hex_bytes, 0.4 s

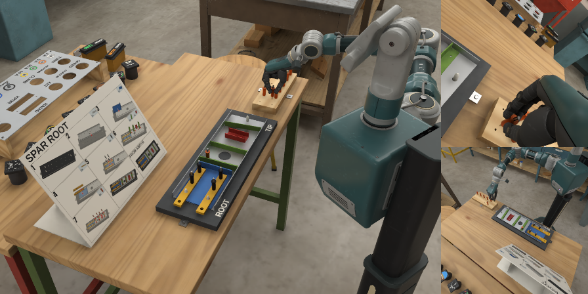R 180 917 1404, -5 100 2, -91 -5 41, 4, tips 15 35 124, 24 53 126, 6 56 125, -10 40 63, -21 39 57. Base. Camera 1013, 0 64 77, 100 0 0

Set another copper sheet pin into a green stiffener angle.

BC281A6A2800800800FFF80080080080080080080080080080180B7E67FD80E7F5800800800
